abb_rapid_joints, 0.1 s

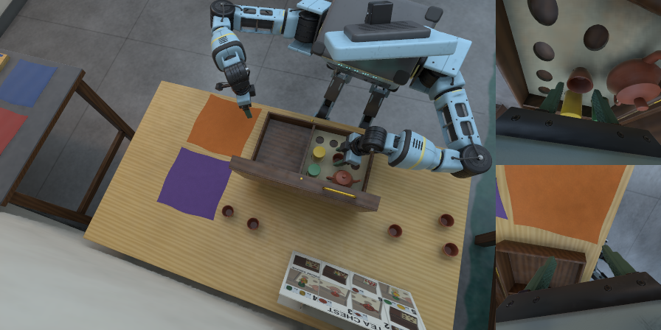R joints 150 68 -104 116 -72 94 102, 438 -331 136, -5 7 -100, -82 -58 0, 87. L joints 112 42 -77 123 83 -74 5, 451 75 61, 12 -40 -91, 96 26 1, 54. Torso joints 314. Base. Camera 962 108 1222, -25 -27 -93, -49 86 -11
T_ROB_R: MoveAbsJ [149.7,68.0,-104.2,115.5,-71.7,94.1,102.2], vmax, fine, tool0;
T_ROB_R: g_MoveTo 86.6;
T_ROB_L: MoveAbsJ [112.3,42.0,-77.1,123.1,83.2,-74.2,5.2], vmax, fine, tool0;
T_ROB_L: g_MoveTo 54.0;
Set_torso [313.7];
Set_base [0.0,0.0,0.0];

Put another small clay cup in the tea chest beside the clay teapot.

T_ROB_L: MoveAbsJ [114.2,43.6,-74.9,123.9,86.9,-76.2,4.5], vmax, fine, tool0;
Set_base [0.1,0.0,0.0];
